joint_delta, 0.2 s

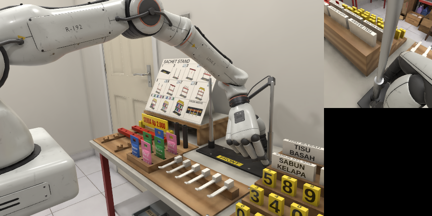R joints 0 70 54 -57 90 153, 744 -159 29, 34 -32 -88, -89 -40 -20, 8, tips 16 45 176, 23 84 178, 9 64 90, -14 59 80, -31 59 73. Torso joints 565. Base. Camera 89 -514 376, 57 79 -22, 80 -60 -7

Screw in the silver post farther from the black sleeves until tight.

R503538426502573501492t511530490i505471488m500501499r500501499l500500499 B500500500
